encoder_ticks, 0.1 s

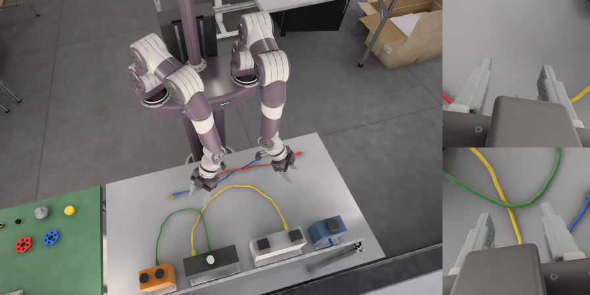R joints -30 32 53 81 99 -34 -24, 441 -112 109, 37 -43 -83, -76 -65 -1, 56. L joints 0 25 60 89 57 -30 -7, 435 280 108, 37 42 -83, 77 -63 2, 56. Torso joints 872. Base. Camera 821 -66 1073, -52 8 -85, 23 97 -5
1707,2413,2651,2974,3175,1660,1780,56,2043,2333,2726,3065,2694,1704,1974,56,872,0,0,2048

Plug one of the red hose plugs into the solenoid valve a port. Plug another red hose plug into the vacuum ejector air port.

1626,2455,2593,2998,3401,1612,1808,56,2066,2329,2730,3112,2802,1679,2024,56,872,0,0,2048
